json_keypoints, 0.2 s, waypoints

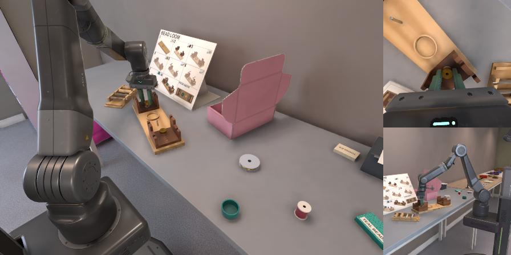R 476 306 54, 0 0 -100, -55 84 0, 26. Base. Camera 54 -440 514, 55 59 -59, 72 -70 -3
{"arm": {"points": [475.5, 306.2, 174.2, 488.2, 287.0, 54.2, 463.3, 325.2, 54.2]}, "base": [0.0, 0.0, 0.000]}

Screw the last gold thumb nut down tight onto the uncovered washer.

{"arm": {"points": [475.5, 306.2, 168.2, 485.7, 290.8, 48.2, 465.8, 321.4, 48.2]}, "base": [-0.1, 0.7, 0.000]}
